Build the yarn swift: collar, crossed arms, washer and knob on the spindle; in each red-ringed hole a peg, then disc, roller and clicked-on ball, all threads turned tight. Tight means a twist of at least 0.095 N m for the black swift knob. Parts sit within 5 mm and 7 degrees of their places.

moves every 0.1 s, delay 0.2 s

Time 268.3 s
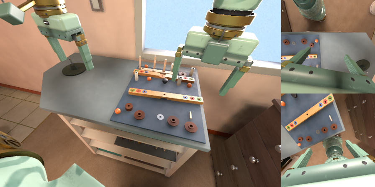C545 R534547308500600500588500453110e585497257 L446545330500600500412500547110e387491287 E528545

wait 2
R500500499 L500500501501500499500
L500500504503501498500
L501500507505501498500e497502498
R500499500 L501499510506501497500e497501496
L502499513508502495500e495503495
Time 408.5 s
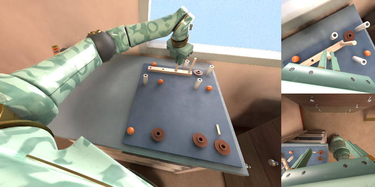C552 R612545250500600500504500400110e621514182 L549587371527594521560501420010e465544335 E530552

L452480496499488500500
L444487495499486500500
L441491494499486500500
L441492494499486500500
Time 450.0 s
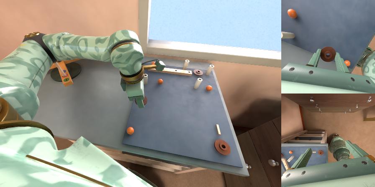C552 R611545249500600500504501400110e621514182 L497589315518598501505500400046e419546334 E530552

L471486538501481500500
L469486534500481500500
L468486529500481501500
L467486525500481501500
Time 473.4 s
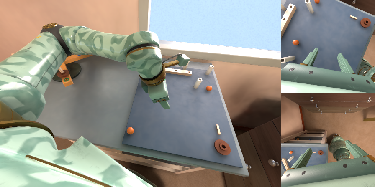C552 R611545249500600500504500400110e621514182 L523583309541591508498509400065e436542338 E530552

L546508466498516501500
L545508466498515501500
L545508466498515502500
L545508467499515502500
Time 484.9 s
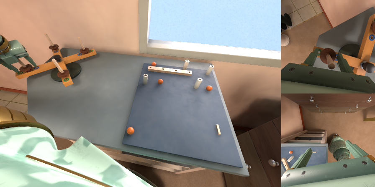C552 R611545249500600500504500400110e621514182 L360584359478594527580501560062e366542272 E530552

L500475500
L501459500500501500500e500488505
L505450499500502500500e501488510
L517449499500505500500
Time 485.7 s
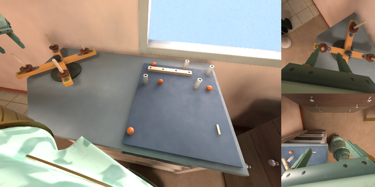C552 R611545250500600500504500400110e621514182 L369558359481594529585501553041e366535275 E530552

L559504498499517500500e503504513
L559506498500517500500e504503515
L560508497500517499500e505502517
L560508498500516499500e507502522
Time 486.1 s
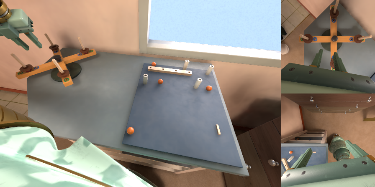C552 R611545250500600500504500400110e621514182 L393558358488594533595502532035e367535280 E530552

L560509498500516499500
L560510498500517499500
L560510497500517499500
L559511497500516500500
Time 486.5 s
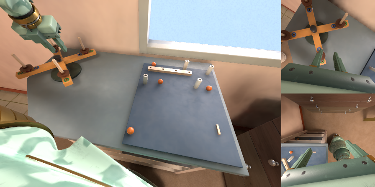C552 R611545250500600500504500400110e621514182 L418562357496594535600501509035e370535288 E530552

L559512497500516500500
L559512497499517499500
L558513497500517499500
L558513497500516499500
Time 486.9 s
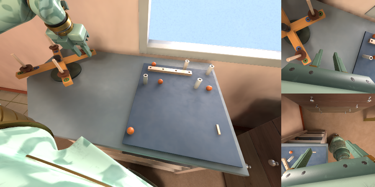C552 R611545250500600500504500400110e621514182 L442567356504594535599502486035e377534301 E530552

L558514497500516499500
L557515497500516499500e534499532
L558517497500516500500
L557516497501516500500
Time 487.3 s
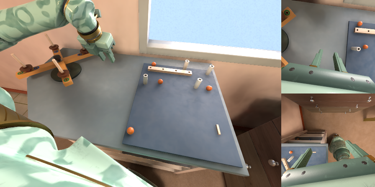C552 R611545250500600500504500400110e621514182 L466572354512594532593501463035e388534316 E530552

L557517497500516499500
L556517497500516499500
L554517497500515499500
L540517498501511499500
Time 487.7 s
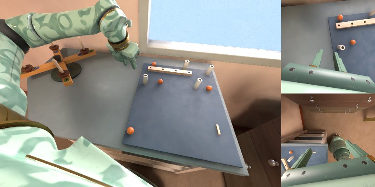C552 R612545250500600500504500400110e621514182 L487579353518594529584501445035e405535328 E530552

L524517498501507499500
L510511499
hold
L500500500500500500500
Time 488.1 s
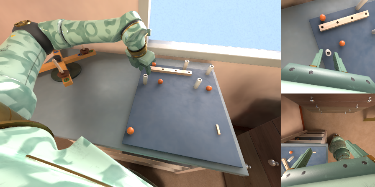C552 R611545250500600500504500400110e621514182 L505586352523594526573501432035e418538334 E530552

hold
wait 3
L500509499
L500518498
L499523498
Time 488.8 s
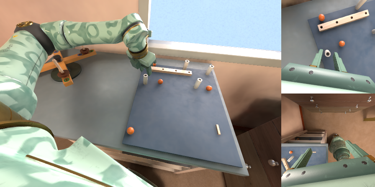C552 R612545250500600500504500400110e621514182 L505587352523594526573501432035e419539335 E530552

L499521499
L499513500
L500505500
hold
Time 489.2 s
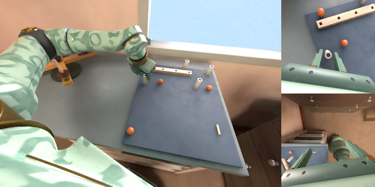C552 R612545250500600500504500400110e621514182 L505594351523594526573501432035e419543334 E530552

hold
L500499499500500500474
hold
hold
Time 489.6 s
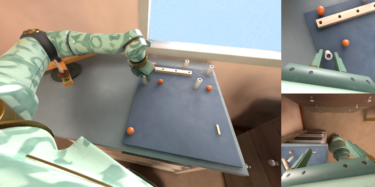C552 R612545250500600500504500400110e621514182 L505597352523594526573501432035e419544334 E530552

hold
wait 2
L499489500
L496477500500499500500
L483467500500496500500
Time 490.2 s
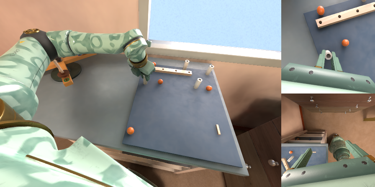C552 R612545250500600500504500400110e621514182 L505596351523594526573501432019e419544334 E530552

L469463500500493500500
L457466500500490500500
L450472500499488500500
L448475500499486500500
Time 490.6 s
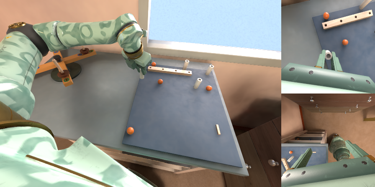C552 R612545250500600500504500400110e621514182 L498585352522594527577501436019e413538333 E530552

L447476500499486501500
L446476500500487501500
L445477500500487500500
L445479500500486500500
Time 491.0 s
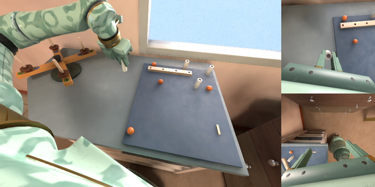C552 R612545250500600500504500400110e621515182 L478574352517594530587500451019e397534323 E530552

L445480500500486501500
L444482500499486501500
L444483500499486501500
L442484500500485500500
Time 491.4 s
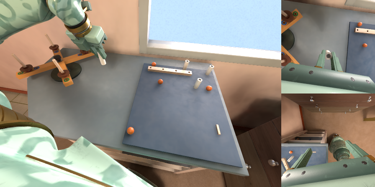C552 R612545250500600500504500400110e621515182 L455565353511594534595500469019e383533310 E530552

L442486500500485500500e482506469
L442488500500486501500e485508470
L442489500500486501500e488508473
L441491500500485501500e489504472
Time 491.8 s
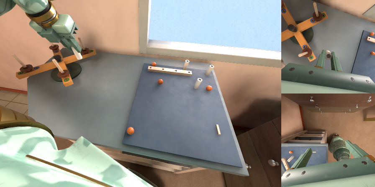C552 R612545250500600500504500400110e621515182 L431558353504594535599500489019e373534296 E530552

L441492500500485501500e491501474
L441494500500485501500e492501475
L441495500500485501500
L440496500500485501500
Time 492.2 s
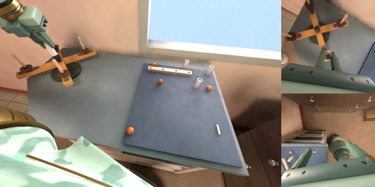C552 R612545250500600501504501400110e621514182 L408554353496594534600501509019e369536284 E530552

L440497500500485501500
L441497500501485501500
L444499500501486501500
L458504499500489501500
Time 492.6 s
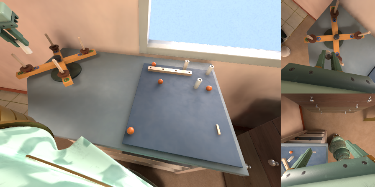C552 R612545250500600500504501400110e621514182 L384552354489594533595501530019e366535275 E530552

L474509499500493501500
L487507500
hold
L499500500
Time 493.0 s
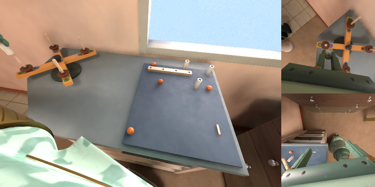C552 R612545250500600500504500400110e621514182 L366554354484594531590501544019e366535271 E530552

hold
hold
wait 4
L496500506
L491501511
